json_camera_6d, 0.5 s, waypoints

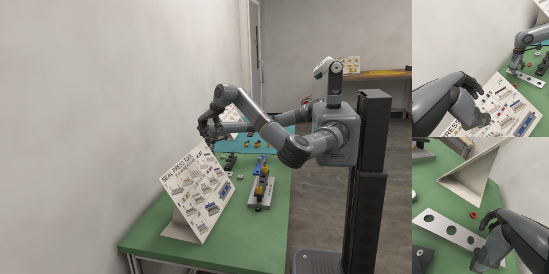R 20 174 1575, 10 94 33, -54 33 -78, 24, tips 17 18 110, 26 74 110, 6 44 73, -13 40 65. L 23 -9 1200, 10 94 33, 78 13 -61, 42, tips 17 -18 123, 26 -76 124, 6 -77 124, -13 -40 66. Base. Camera 721, -10 -94 -33
{"right": {"position": [0.020, 0.174, 1.575], "rotation": [0.839, 0.101, -0.535, -0.536, 0.328, -0.778], "gripper": 0.024, "thumb": [0.017, 0.018, 0.110], "index": [0.026, 0.074, 0.110], "middle": [0.006, 0.044, 0.073], "ring": [-0.013, 0.040, 0.065]}, "left": {"position": [0.023, -0.009, 1.200], "rotation": [0.616, -0.316, 0.721, 0.781, 0.131, -0.611], "gripper": 0.042, "thumb": [0.017, -0.018, 0.123], "index": [0.026, -0.076, 0.124], "middle": [0.006, -0.077, 0.124], "ring": [-0.013, -0.040, 0.066]}, "base": [0.000, 0.000, 0.000]}

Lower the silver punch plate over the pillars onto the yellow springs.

{"right": {"position": [0.021, 0.179, 1.576], "rotation": [0.840, 0.104, -0.532, -0.534, 0.329, -0.779], "gripper": 0.032, "thumb": [0.017, 0.013, 0.110], "index": [0.027, 0.079, 0.111], "middle": [0.006, 0.044, 0.075], "ring": [-0.013, 0.040, 0.067]}, "left": {"position": [0.023, -0.010, 1.200], "rotation": [0.622, -0.313, 0.718, 0.776, 0.129, -0.617], "gripper": 0.042, "thumb": [0.017, -0.018, 0.123], "index": [0.027, -0.076, 0.124], "middle": [0.006, -0.077, 0.124], "ring": [-0.013, -0.040, 0.066]}, "base": [0.000, 0.000, 0.000]}
